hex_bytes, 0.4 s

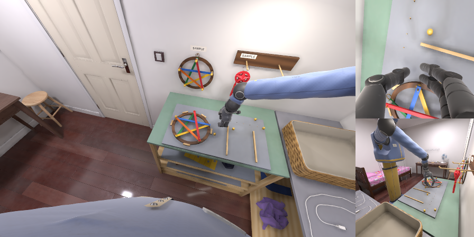R 320 788 609, 4 96 29, -4 29 -95, 22, tips 0 -23 176, 15 21 178, -15 22 178. Base. Camera 887, 0 78 62, 100 0 0

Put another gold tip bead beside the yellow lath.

BFA8798815327F78D5DAA800800800800800800800800800800800800
